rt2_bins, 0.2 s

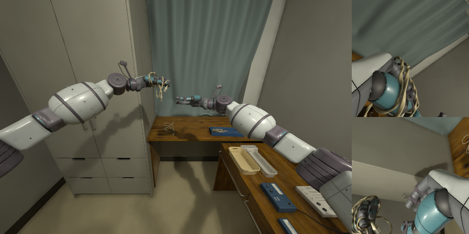R 870 -25 596, -29 94 16, 89 33 -31, 30, tips 21 32 153, 30 83 155, 6 82 155. L 859 52 694, -9 -99 -10, -100 9 0, 0, tips 21 -44 154, 29 -63 155, 7 -59 154. Base. Head 0 23. Camera 178 1 771, 92 0 -39, 0 -100 0

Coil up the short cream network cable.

0 129 147 124 140 156 134 207 129 133 127 128 125 127 128 125 127 128 128 128 128 128 128 255 128 128 128 128 128 128 128 128 128 128 128 128 128 128
